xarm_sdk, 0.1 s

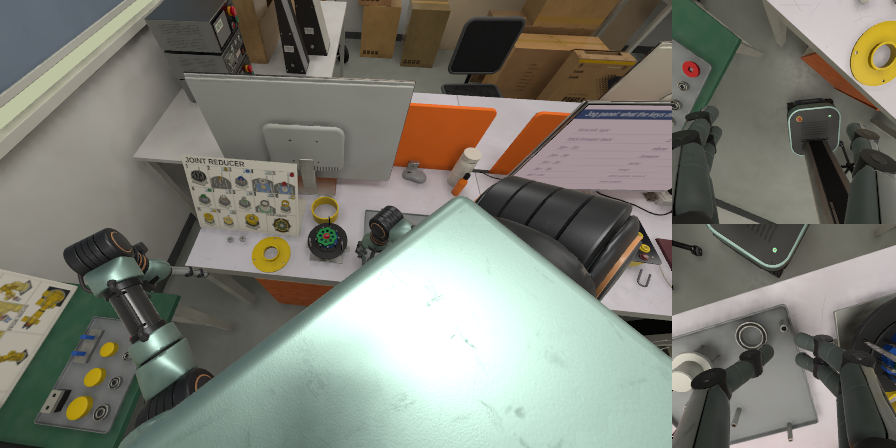R 284 -326 102, 3 5 -100, 83 55 6, 21, tips 0 -19 145, 12 19 146, -12 19 146. L 501 199 243, 0 0 -100, -16 -99 0, 126, tips 0 75 145, 12 -74 147, -12 -74 147. Base. Camera 104 -42 886, 39 -30 -87, -60 -80 0
right.set_servo_cartesian([284.2, -326.4, 101.7, 176.8, -1.6, 123.8])
right.set_gripper_position(140)
right.move_thumb(0.0, -19.1, 145.0)
right.move_index(11.5, 18.5, 146.2)
right.move_middle(-11.5, 19.1, 146.1)
left.set_servo_cartesian([500.7, 198.7, 243.3, 180.0, 0.2, -9.1])
left.set_gripper_position(850)
left.move_thumb(0.0, 75.1, 145.4)
left.move_index(11.5, -74.1, 146.5)
left.move_middle(-11.5, -74.1, 146.5)
base.move(0.0, 0.0, 0.0)

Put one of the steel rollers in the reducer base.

right.set_servo_cartesian([284.6, -326.0, 79.1, 176.8, -1.4, 123.8])
right.set_gripper_position(91)
right.move_thumb(0.0, -15.8, 144.1)
right.move_index(11.5, 16.2, 145.8)
right.move_middle(-11.5, 17.1, 145.7)
left.set_servo_cartesian([501.4, 199.2, 243.0, 179.9, 0.2, -9.1])
base.move(0.1, 0.0, 0.0)
